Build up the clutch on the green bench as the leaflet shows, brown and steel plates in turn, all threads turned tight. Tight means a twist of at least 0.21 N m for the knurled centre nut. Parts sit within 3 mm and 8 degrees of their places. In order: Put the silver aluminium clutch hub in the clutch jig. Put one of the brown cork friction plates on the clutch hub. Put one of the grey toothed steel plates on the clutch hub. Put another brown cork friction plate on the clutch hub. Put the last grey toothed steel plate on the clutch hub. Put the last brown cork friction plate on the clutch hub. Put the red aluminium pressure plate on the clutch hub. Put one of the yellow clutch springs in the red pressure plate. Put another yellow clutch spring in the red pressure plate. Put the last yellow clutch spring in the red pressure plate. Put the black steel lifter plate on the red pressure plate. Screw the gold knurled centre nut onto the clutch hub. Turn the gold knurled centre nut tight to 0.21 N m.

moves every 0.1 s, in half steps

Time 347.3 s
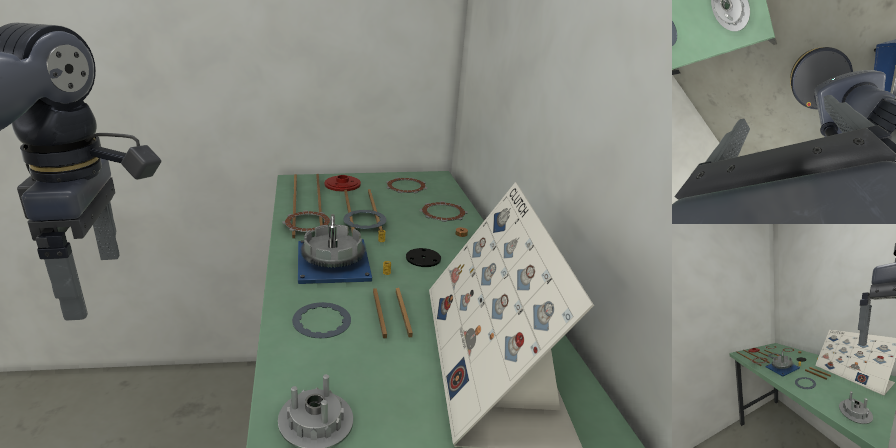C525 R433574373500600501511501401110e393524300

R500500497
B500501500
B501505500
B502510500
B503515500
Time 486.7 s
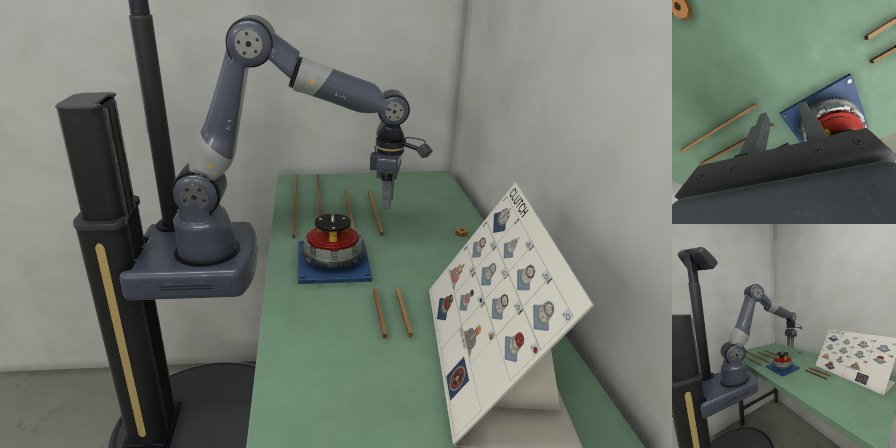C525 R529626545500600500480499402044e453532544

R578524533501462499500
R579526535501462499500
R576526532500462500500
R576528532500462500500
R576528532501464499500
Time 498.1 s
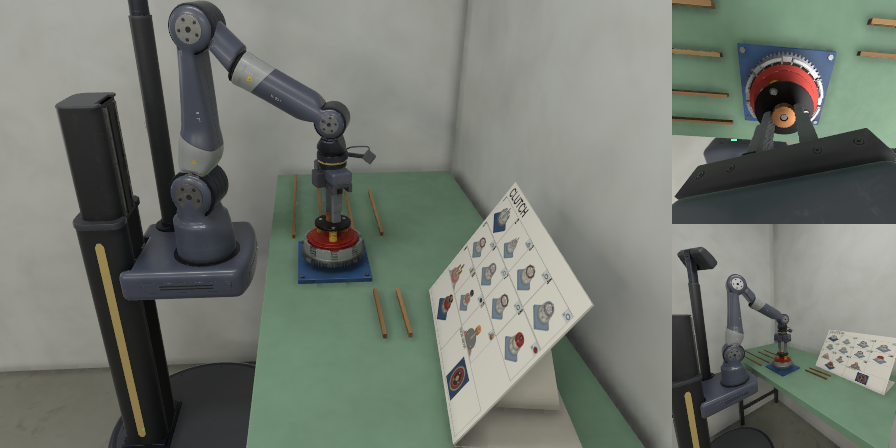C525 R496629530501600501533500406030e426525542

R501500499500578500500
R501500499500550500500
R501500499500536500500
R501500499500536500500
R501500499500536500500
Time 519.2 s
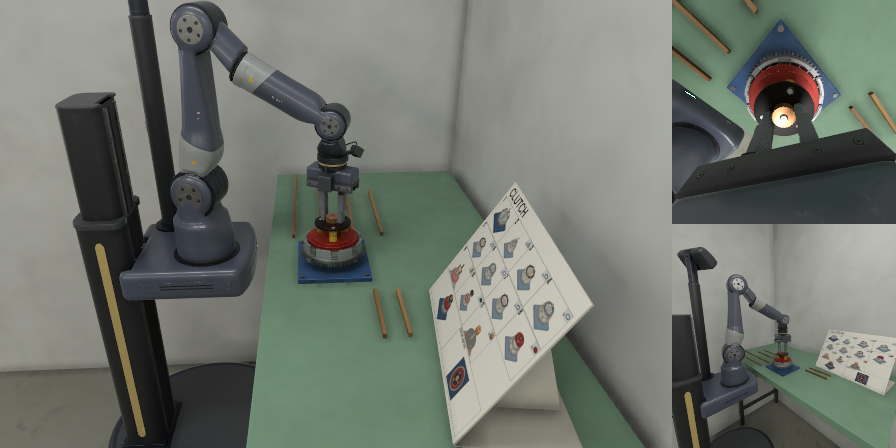C525 R496630530500600501587500450031e427525542

R501500499500610500500
R501500499497610500500
R501500499497610500500
R501500499499608499500
R501500499499608499500
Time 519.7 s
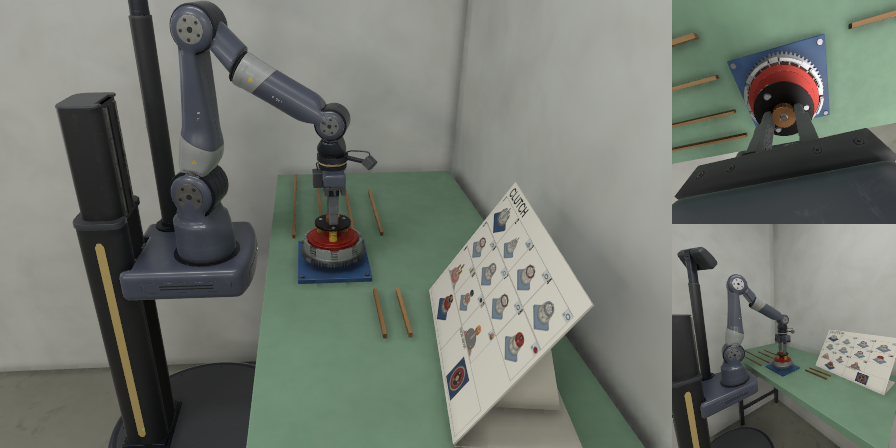C525 R496630530501600500502500400031e427525542

R501500499499608499500
R501500499499610499500
R501500499499610499500
R501500496497610500500
R501500496497610500500
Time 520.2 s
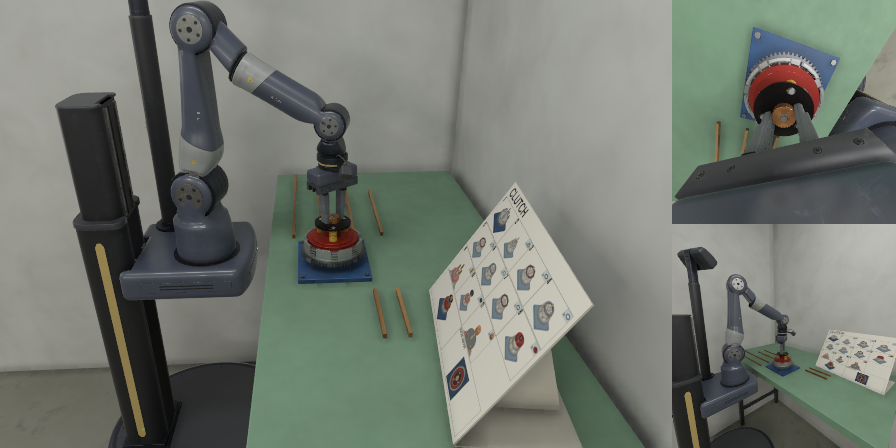C525 R496630530501600500415501447031e427525542

R500500497497608500500
R500500497497608500500
R500500497499610501500
R500500497500608500500
R500500497497610500500
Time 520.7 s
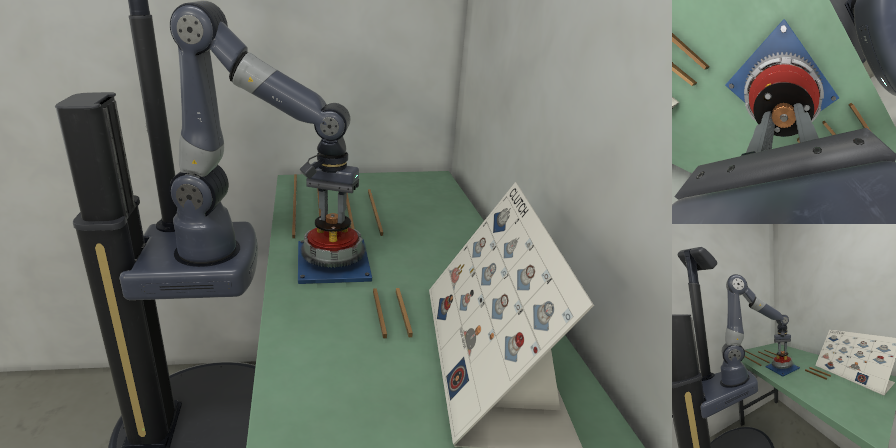C525 R496630530501600500411501545031e427525542

R500500497497610500500
R500500497500610500500
R500500497499610499500
R500500497499600499510
R500500497499564499507
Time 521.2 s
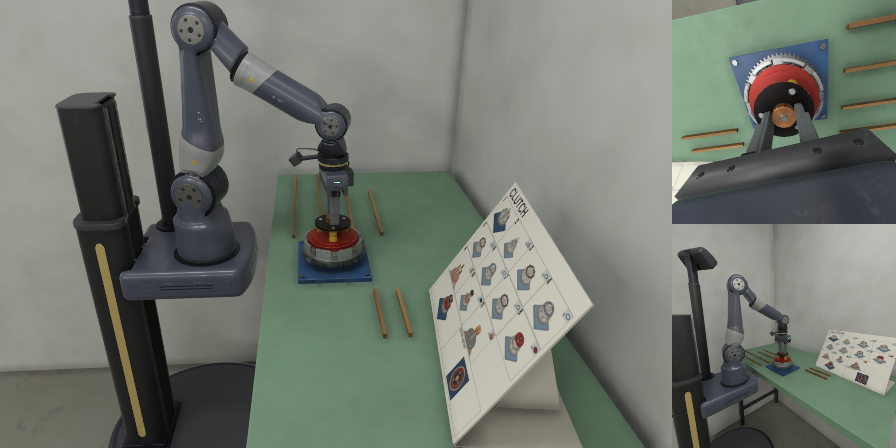C525 R496630530500600500486500599036e427525542

R500500497499522501500
hold
R500500500500500500500
hold
hold
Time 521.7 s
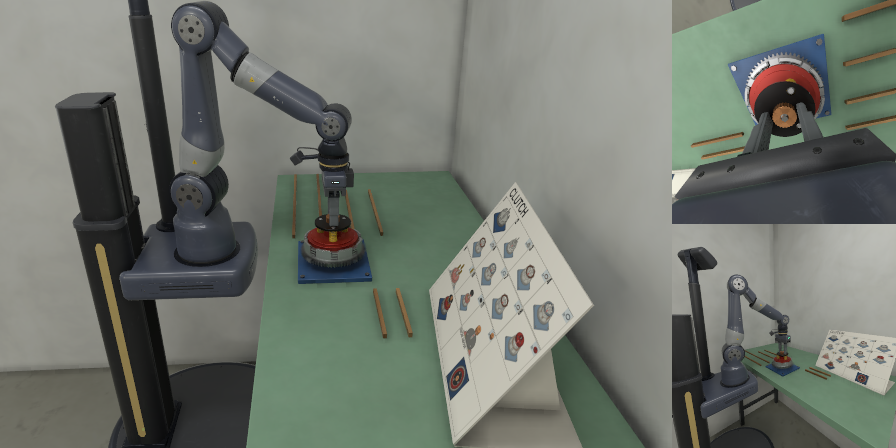C525 R496630530500600500491500600038e428525542

R499500499500454500500
R499500499500410500500
R500498500500394500500
R500498500501392499500
R500500500503392500500
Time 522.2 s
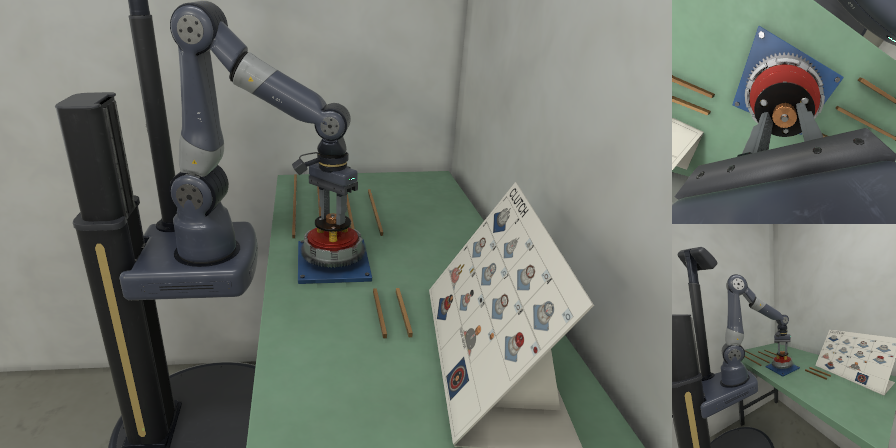C525 R496630530501600499426501567038e427525542

R499500499501392501500
R500500500500392500500
R500500500500392500500
R499500499500394500500
R499500499501394501500
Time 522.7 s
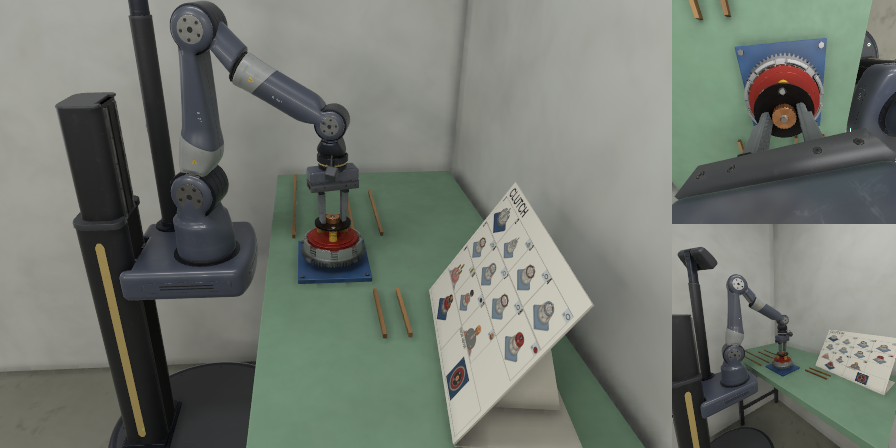C525 R496630530501600499404501473038e427525542

R500498500501392501500
R501498499500398500500
R500500500500438500500
R499500499500476500500
hold
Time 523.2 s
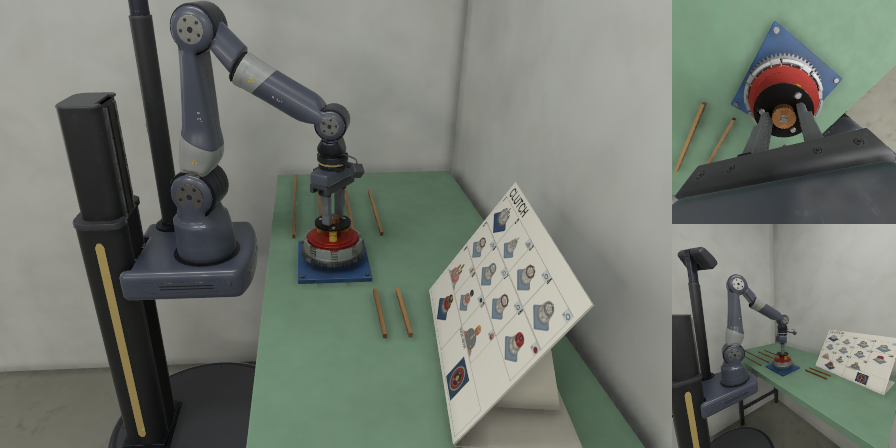C525 R496630530501600499444500417038e427525542

R500500500500500500477
R500500500
hold
hold
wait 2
R499500499500546500500
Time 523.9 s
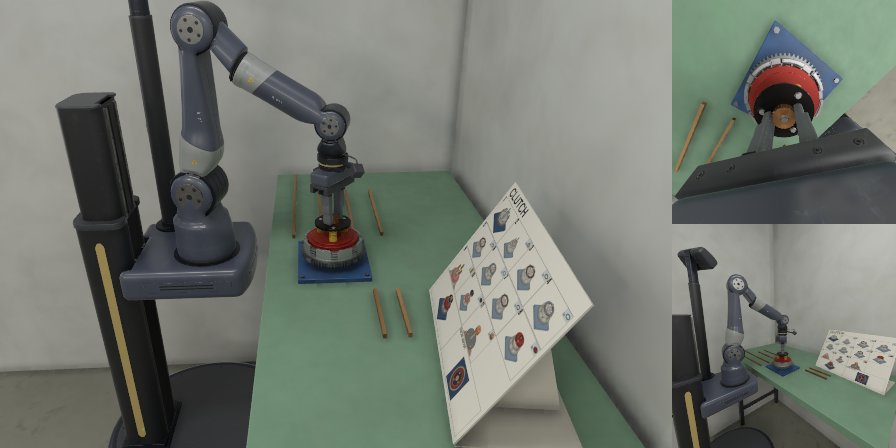C525 R496630530501600499444500417030e427525542

R499500499500592500500
R499500499500606500500
R499500499500606500500
R500500500499608499500
R500500500499610499500
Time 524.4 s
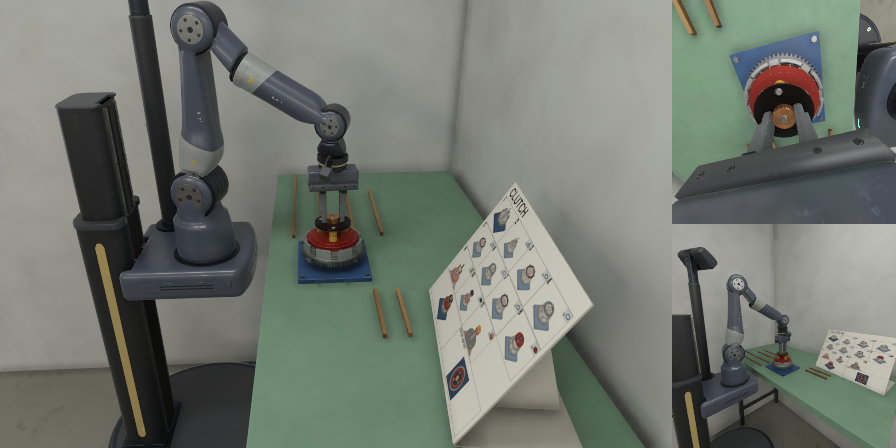C525 R496630530501600499400500497030e427525542

R500500500499610499500
R501500499499608499500
R501500499499608499500
R501500499499608499500
R501500499499608499500
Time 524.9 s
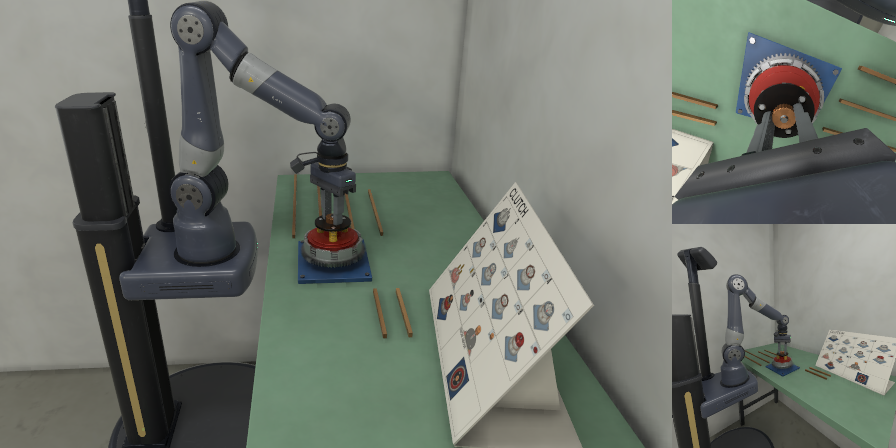C525 R496630530500600500445500583030e427525542

R501500499497602500510
R501500499497562500508
R501500499499522499500
hold
R499498499500500500500
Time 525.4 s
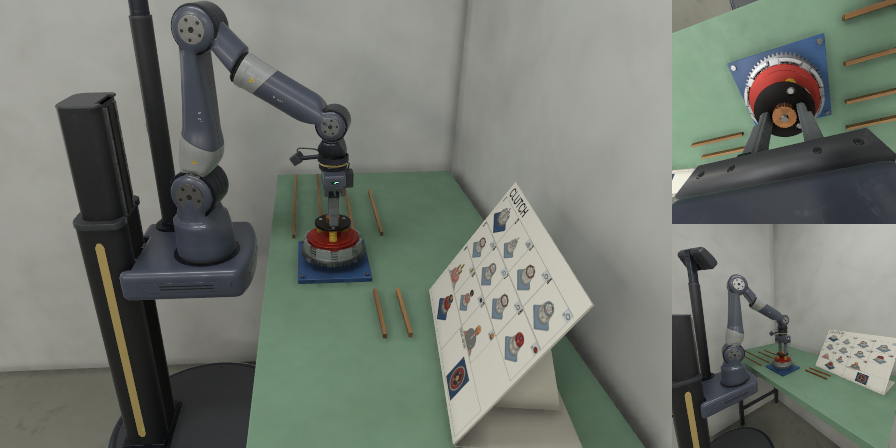C525 R496631530500600499491501600038e427525542

hold
hold
hold
R500500500500454500500
R500500500500408500500
R500500500500392500500
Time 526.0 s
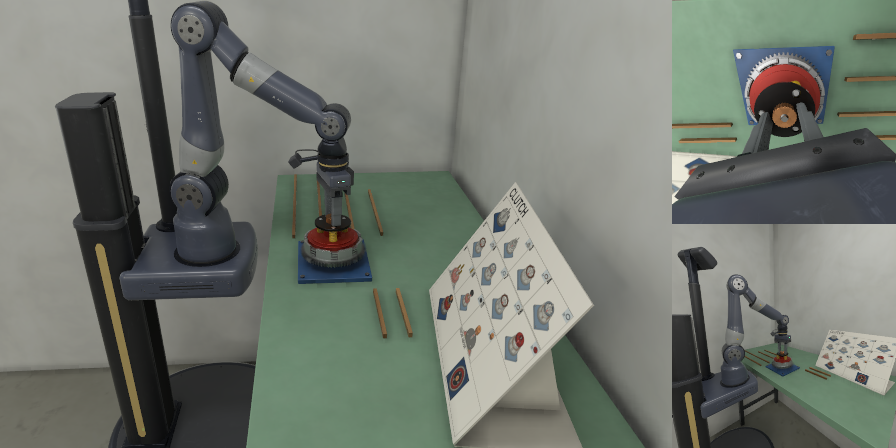C525 R496630530500600499458501591038e427525542

R499500499501392501500
R499500499501392501500
R501500499500390500500
R500498500501390499500
R500498500501392501500
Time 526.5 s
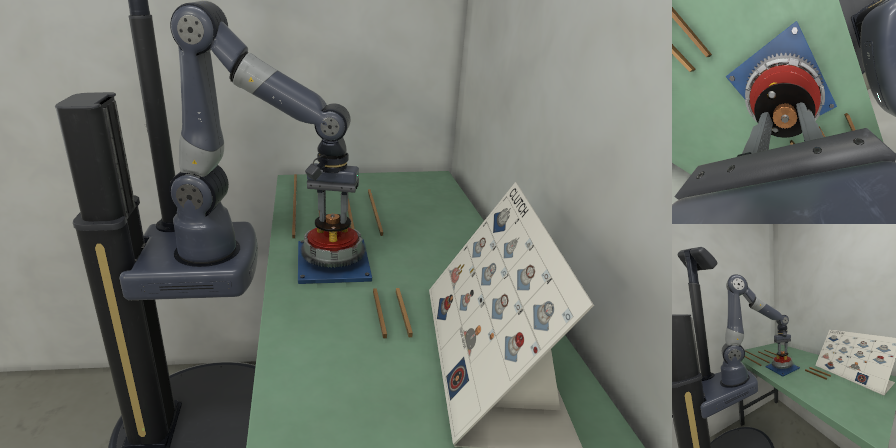C525 R496630530501600499401501511038e427525542

R499500499501392501500
R500500500500390500500
R500500500500390500500
R500500500501390501500
R499500499501390501500
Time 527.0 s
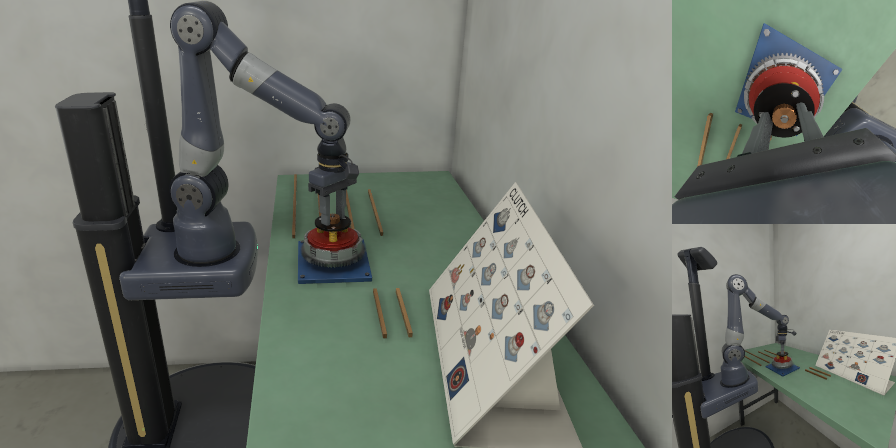C525 R496630530501600500439500421038e427525542

R499500499501392499500
R500500500501390499500
R500498500500392500500
R499498499500392500500
R499500499501392501500
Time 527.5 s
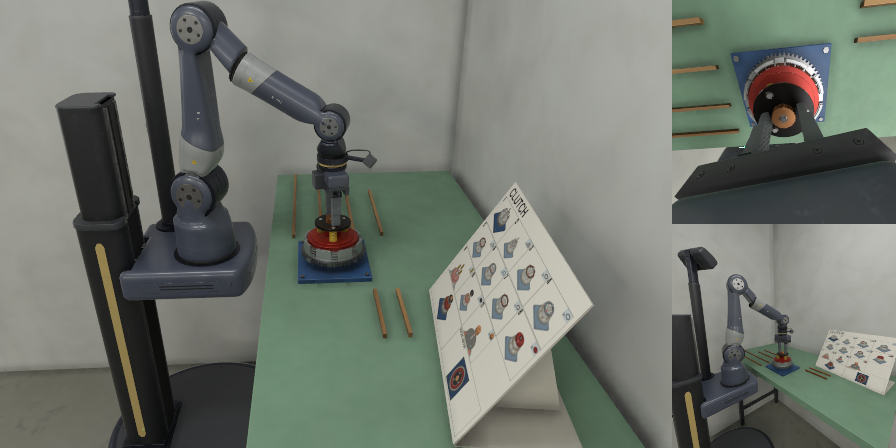C525 R496630530501600500537500407038e427525542

R500500500501392501500
R500500500500392500500
R499500499500390500500
R499500499500390500500
R500500500500390500500
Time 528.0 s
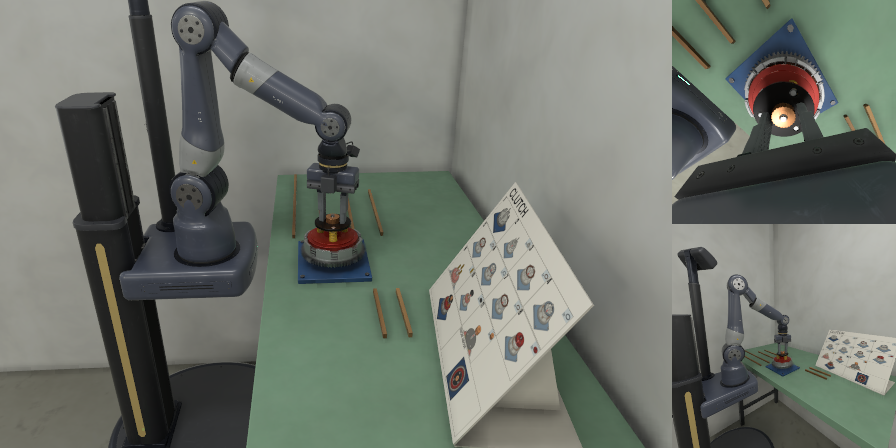C525 R496630530500600500599500484038e428525542

R500500500501392499500
R499498499503392500500
R499498499500392500500
R500500500500390500500
R500500500500398500500
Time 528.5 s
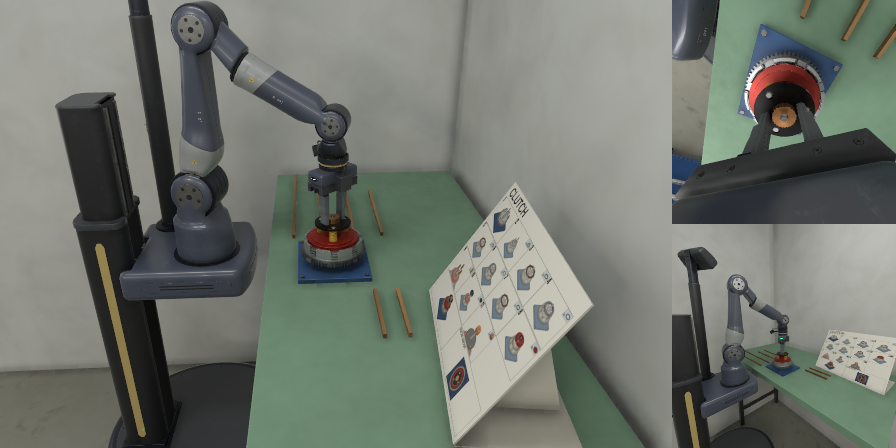C525 R496630530500600500565500576038e428525542

R501500499500438500500
R499500499500476500500
hold
R499498499500500500477
hold
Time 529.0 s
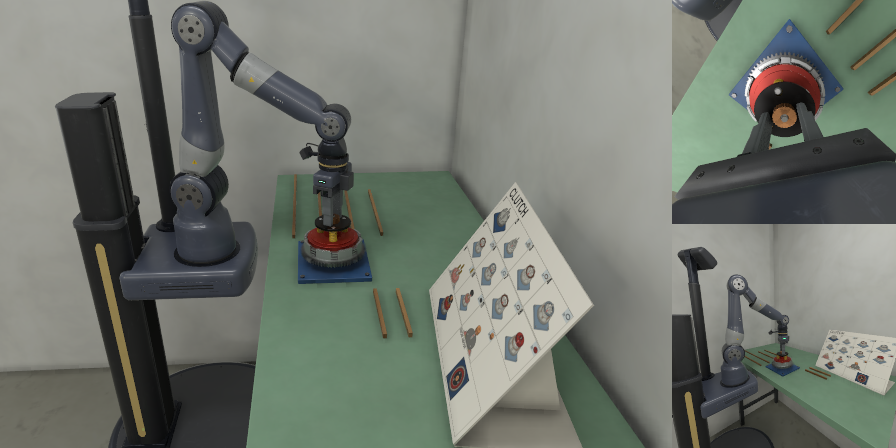C525 R496630530500600499541501591035e428525542

hold
hold
hold
hold
R500500497500546500500
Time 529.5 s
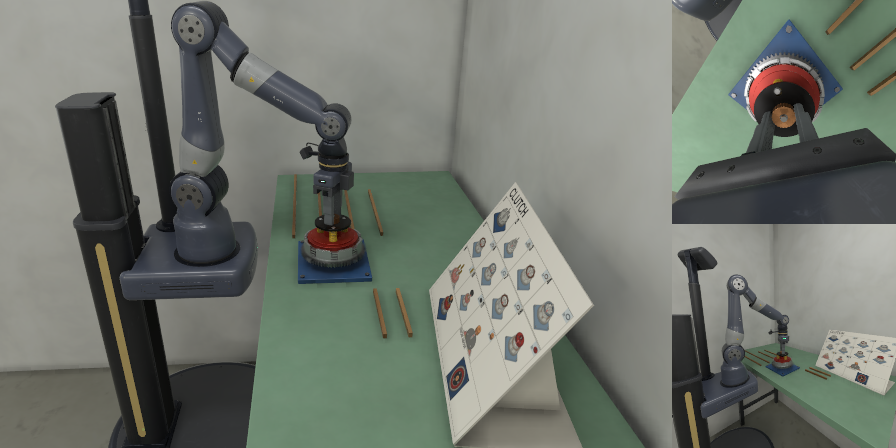C525 R496630530500600500541501591031e428525542

R500500497500592500500
R500500497500608500500
R500500497499610499500
R500500497499612499500
R499500499500500500500
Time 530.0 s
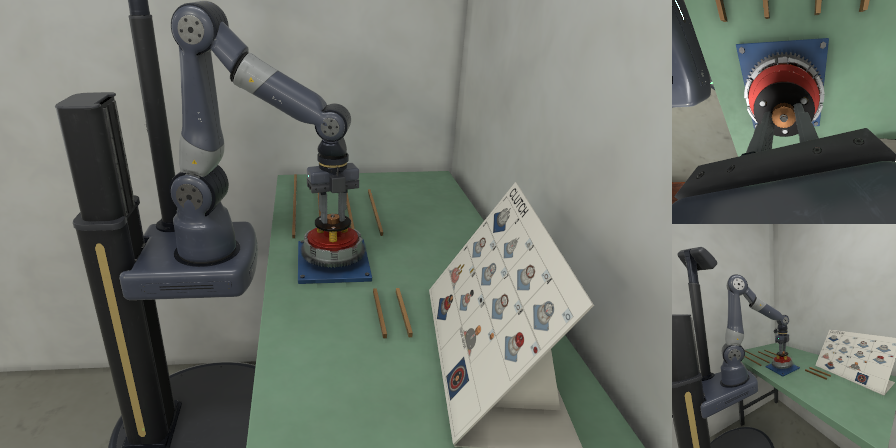C525 R496630530500600500598500520031e427525542

hold
hold
hold
hold
R500500500500504500500
R500500500500530500500
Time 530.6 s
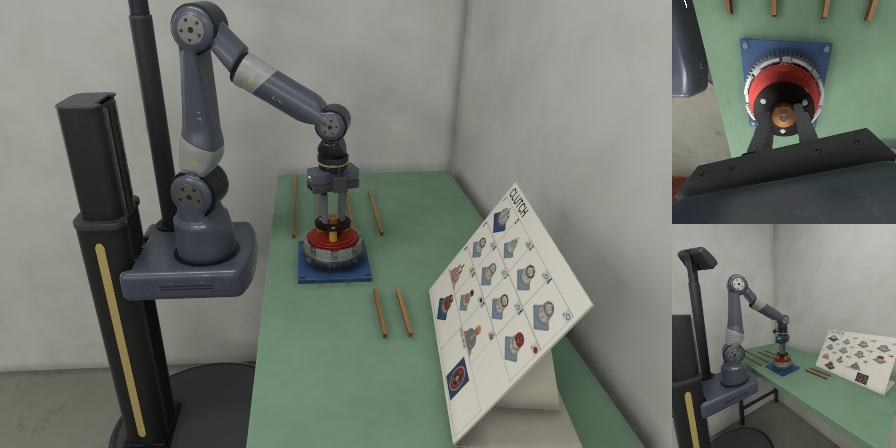C525 R496630530500600500593500536030e427525542

R500500500500558500500
R500500500500570500500
R500500500499572501500
R500500500499572501500
R500500500500568500500
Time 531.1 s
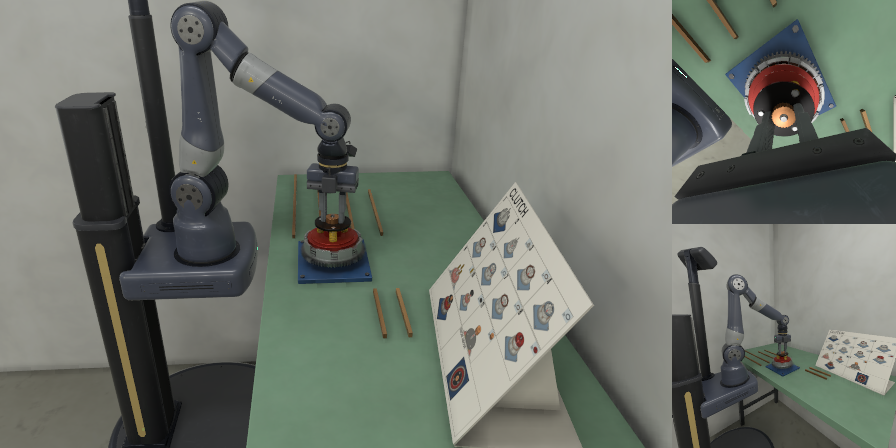C525 R496630530500600500597500475031e427525542

R500500500500546500500
hold
hold
hold
R500500500501522501500
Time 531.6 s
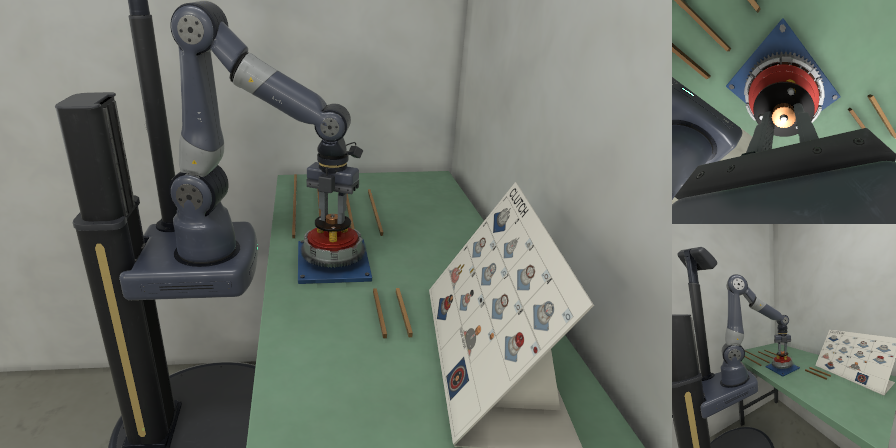C525 R496631530500600500592500462031e427525542

R500500500500542500500
R500500497500550500500
R500500497500550500500
R500500500500550500500
R500500500500548500500
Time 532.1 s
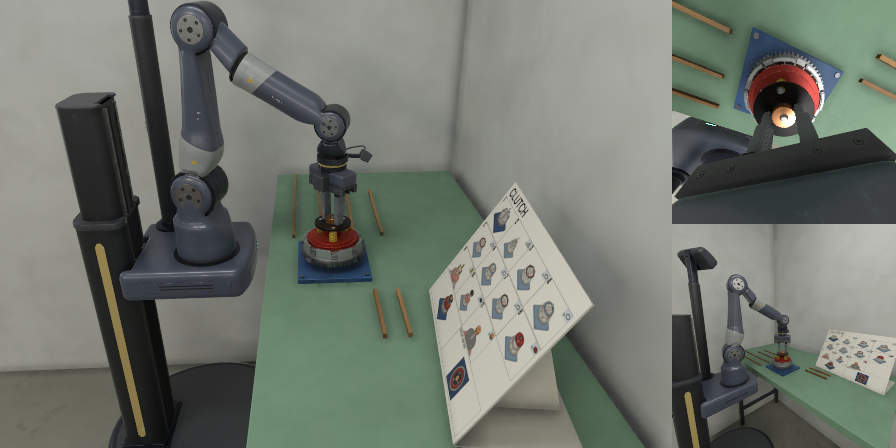C525 R496631530501600500566500424031e427525542

R501500499500550500500
R501500499500548500500
R501500499500530500500
hold
R499500499500502500500
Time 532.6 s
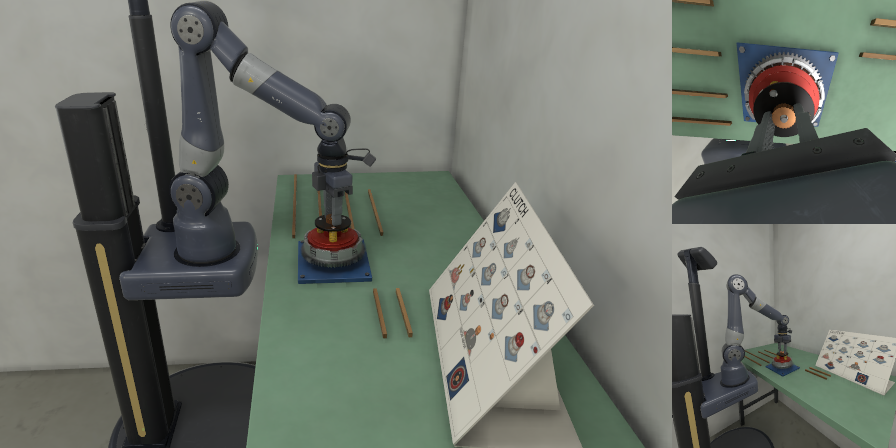C525 R496631530501600501543500410031e427525542

hold
R499500499500500500511
hold
hold
hold
R500496500500500500508
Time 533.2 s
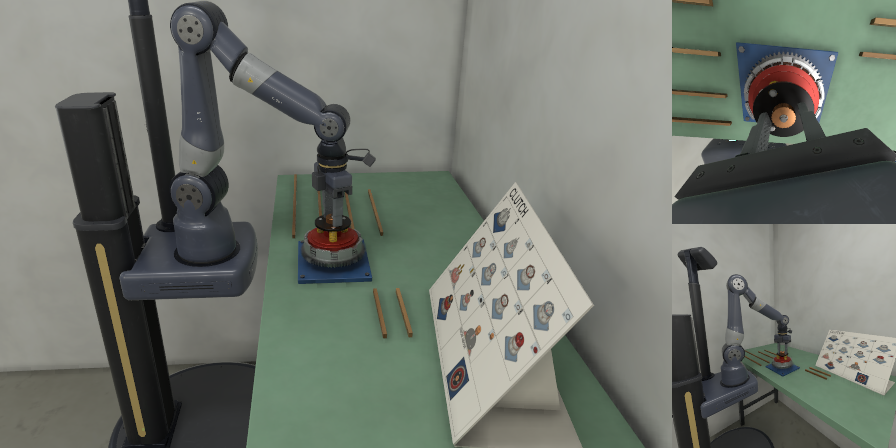C525 R496631530501600501543500410042e427525542

R500488500
R499474499500500500520
R496454499
R489436500
R479434502
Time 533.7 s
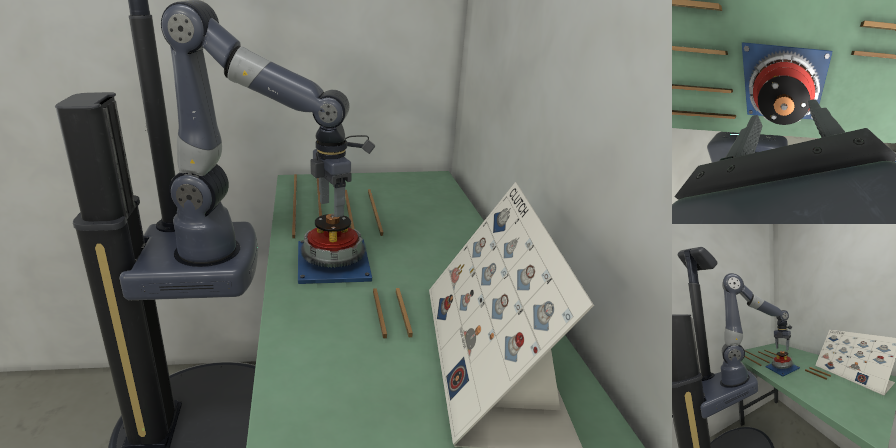C525 R495621530501600501543500410070e421524543

R472446504
R478462504
R485476502
hold
R499498499
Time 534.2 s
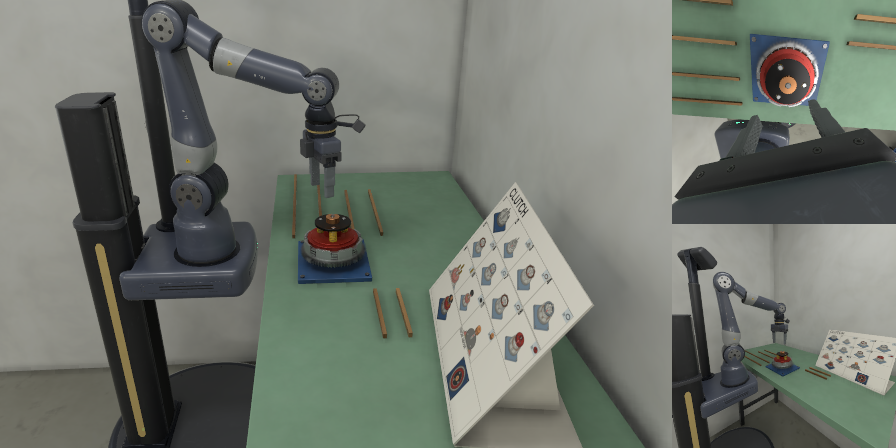C525 R490612531501600500543500410070e412524544

R500500500
R500500500499500501500
hold
hold
hold
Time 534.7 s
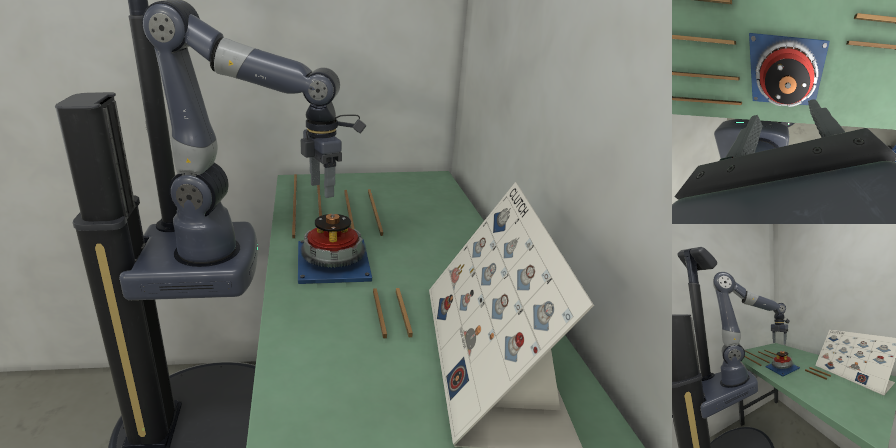C525 R490612531500600500543500410070e412524544

hold
hold
hold
hold
hold
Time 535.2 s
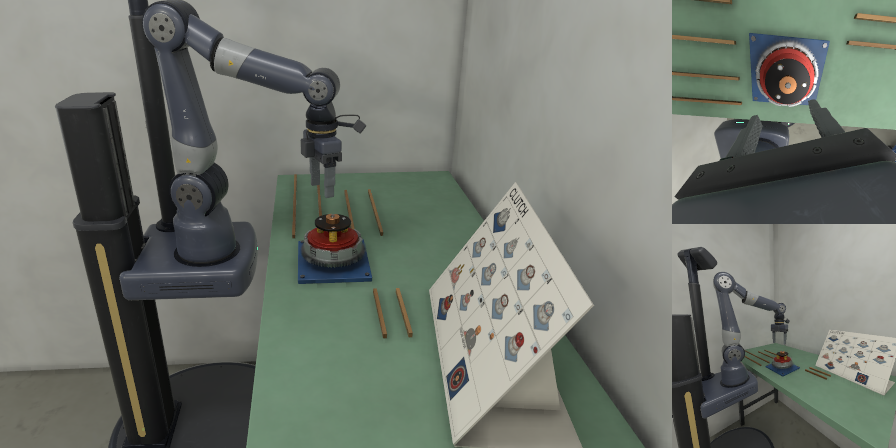C525 R490612531500600500543500410070e412524544

done
